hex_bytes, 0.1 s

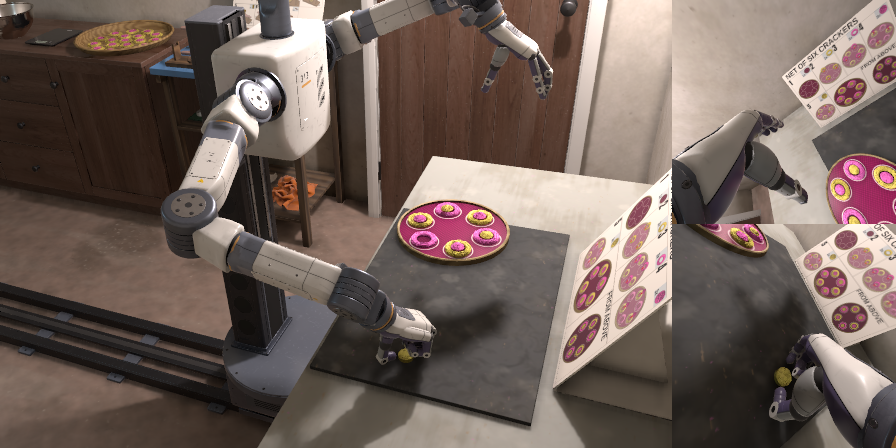R 80 882 897, 0 100 0, 92 0 39, 25, tips 16 19 106, 16 75 108, 6 43 74, -10 40 67, -21 39 60. L 340 539 1306, 0 100 0, -93 0 38, 96, tips 15 12 123, 21 -106 124, 4 -106 125, -13 -107 122, -28 -104 102. Base. Camera 894, -3 54 84, 100 6 0

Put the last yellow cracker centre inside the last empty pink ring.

7FF8018048008017E3D427FA7F38008008008008008008008008077F4800800800800800800800800800000800800800800800800800800800800800800800800800800800800
